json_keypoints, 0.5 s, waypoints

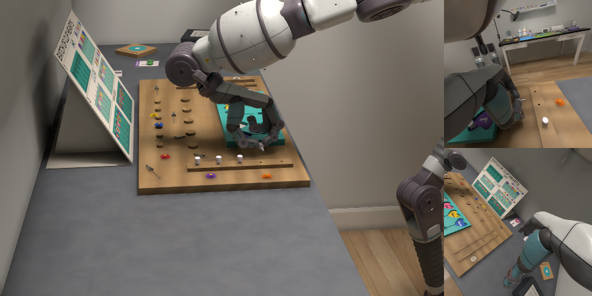R 537 -547 282, 0 0 -100, 100 0 0, 119, tips 21 -14 152, 30 130 154, 6 130 155. L 749 66 39, -7 41 -91, 97 -17 -15, 0, tips 25 -42 134, 27 -68 136, 9 -55 80. Camera 1542 1374 696, -43 -81 -40, -88 47 0
{"right": {"points": [537.4, -547.7, 402.4, 467.9, -547.5, 282.4, 606.9, -547.4, 282.4], "thumb": [21.3, -13.5, 151.9], "index": [30.0, 129.6, 153.6], "middle": [5.7, 130.2, 154.5]}, "left": {"points": [756.9, 16.8, 148.0, 758.7, 64.6, 37.5, 739.2, 68.0, 40.5], "thumb": [25.0, -42.3, 133.6], "index": [27.5, -67.9, 135.9], "middle": [9.0, -54.7, 80.3]}}

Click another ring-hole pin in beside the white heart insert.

{"right": {"points": [537.4, -546.4, 403.0, 467.9, -546.6, 283.0, 606.9, -546.5, 283.1]}, "left": {"points": [756.8, 106.8, 180.8, 756.5, 93.8, 61.1, 736.6, 89.2, 63.4], "thumb": [25.1, -46.4, 132.2], "index": [28.7, -62.9, 133.0], "middle": [9.0, -55.1, 79.9]}}
